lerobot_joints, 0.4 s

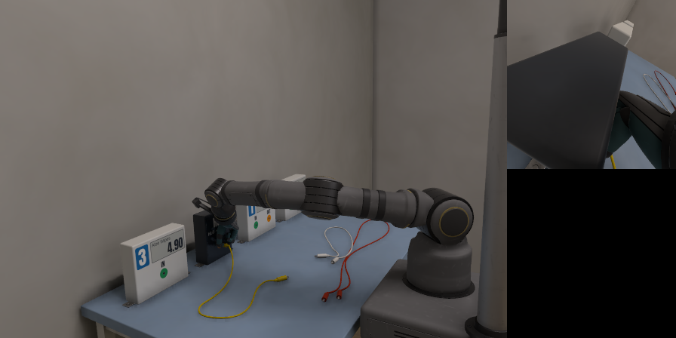R joints -40 77 -71 54 41 67 96, 650 37 39, 30 16 -94, -5 -98 -18, 1, tips 11 29 89, 15 47 91, 6 38 53. Torso joints 537. Base. Camera -94 936 489, 56 -81 -18, -83 -56 -5
{"j1.pos": -39.7, "j2.pos": 77.0, "j3.pos": -71.1, "j4.pos": 54.1, "j5.pos": 41.2, "j6.pos": 66.5, "j7.pos": 96.3, "grip.pos": 1, "thumb_x.pos": 11.2, "thumb_y.pos": 29.1, "thumb_z.pos": 89.1, "index_x.pos": 15.5, "index_y.pos": 46.9, "index_z.pos": 91.3, "middle_x.pos": 5.5, "middle_y.pos": 37.8, "middle_z.pos": 53.0, "t1.pos": 536.8, "forward.pos": 0.0, "left.pos": 0.0, "turn_left.pos": 0.0}

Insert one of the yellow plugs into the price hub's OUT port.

{"j1.pos": -39.7, "j2.pos": 76.9, "j3.pos": -71.0, "j4.pos": 54.2, "j5.pos": 41.2, "j6.pos": 66.4, "j7.pos": 96.0, "grip.pos": 5, "thumb_x.pos": 10.9, "thumb_y.pos": 26.6, "thumb_z.pos": 89.3, "index_x.pos": 15.4, "index_y.pos": 49.4, "index_z.pos": 91.7, "middle_x.pos": 5.5, "middle_y.pos": 38.0, "middle_z.pos": 53.4, "t1.pos": 536.7, "forward.pos": 0.2, "left.pos": 0.0, "turn_left.pos": 0.0}
